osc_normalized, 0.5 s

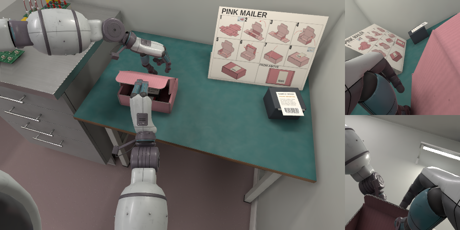R 591 -151 160, 95 25 -21, 21 0 98, 7, tips 21 39 153, 23 79 155, 9 54 93. L 772 -172 82, 7 -24 -97, -28 93 -25, 17, tips 21 -32 153, 23 -85 154, 9 -54 93. Base. Camera 103 -372 740, 56 12 -82, 21 -98 0

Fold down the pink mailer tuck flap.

[0.018, -0.002, -0.193, -0.006, 0.060, -0.001, 1.00, 0.013, 0.113, -0.037, 0.019, -0.117, -0.037, 0.001, 0.000, -0.025, -0.002, -0.001, 0.000, 0.000, 0.000, 0.000, 0.71, 0.004, -0.001, 0.006, 0.000, 0.000, 0.000, 0.000, 0.000, 0.000, 0.000, 0.000, 0.000]
